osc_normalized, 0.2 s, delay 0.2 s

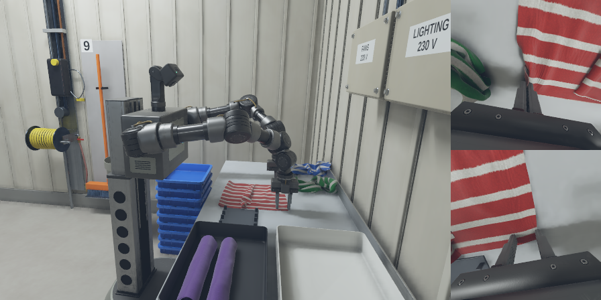R 633 -82 15, 0 0 -100, 100 8 0, 38. L 605 174 21, 0 0 -100, -100 -3 0, 2. Base. Camera 580 -1249 558, -17 95 -25, 98 17 1

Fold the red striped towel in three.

[0.002, -0.001, -0.004, 0.000, 0.000, 0.000, 0.31, 0.000, 0.000, 0.000, 0.000, 0.000, 0.000, 0.92, 0.000, 0.000, 0.000]
